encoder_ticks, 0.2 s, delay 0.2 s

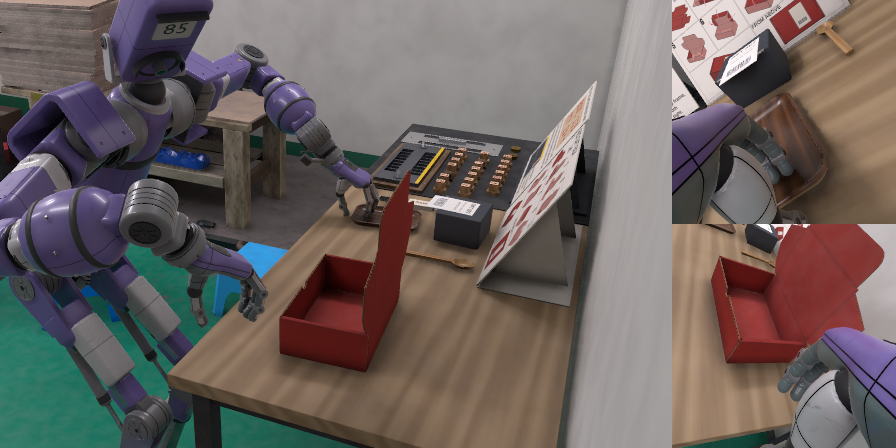R joints 71 77 -23 99 106 -80 -37, 469 -359 173, 0 0 -100, 59 80 0, 52, tips 15 14 124, 21 80 125, 4 80 125, -13 81 122. L joints 99 99 -95 127 35 -39 64, 416 397 17, 9 1 -100, -99 -12 -9, 35, tips 15 -22 124, 21 -72 125, 4 -72 125, -13 -73 122. Torso joints 375. Base. Camera 940 -1153 764, -31 85 -43, 93 36 4
2854,2928,1790,3179,3250,1140,1631,52,15,14,124,21,80,125,4,80,125,-13,81,122,3170,3178,964,3494,2447,1608,2772,35,15,-22,124,21,-72,125,4,-72,125,-13,-73,122,375,0,0,2048

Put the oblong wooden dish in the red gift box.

2855,2927,1790,3179,3250,1140,1632,52,15,13,124,21,80,125,4,81,125,-13,81,122,3170,3178,964,3494,2447,1607,2771,24,15,-27,124,21,-65,126,4,-66,125,-13,-66,122,375,0,0,2048
